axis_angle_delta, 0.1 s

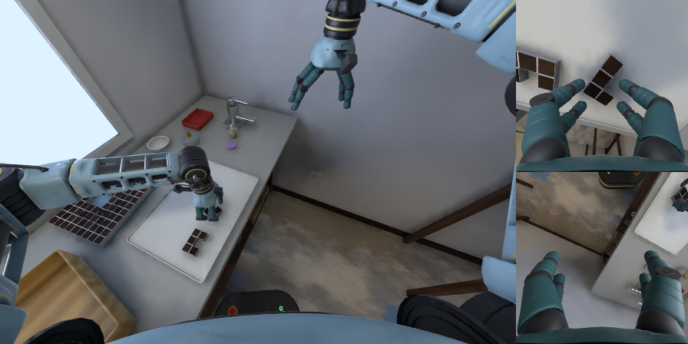R 539 -183 1135, 0 0 -100, 0 100 0, 112, tips 19 -66 131, 19 66 131, -19 66 131, -19 -66 131. L 405 130 838, 0 0 -100, 99 -13 0, 45, tips 19 31 131, 19 -31 131, -19 -31 131, -19 31 131. Base. Camera 130 -4 1367, 62 -3 -78, -5 -100 0

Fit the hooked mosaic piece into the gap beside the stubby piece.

right position: 0.0 0.0 0.0
left position: -0.1 0.1 -1.4; rotation: -0.25 -0.92 -0.31 0.1; gripper: 4.5; thumb: 0.0 0.0 0.0; index: 0.0 0.0 0.0; middle: 0.0 0.0 0.0; ring: 0.0 0.0 0.0
base: 0.0 0.0 0.0
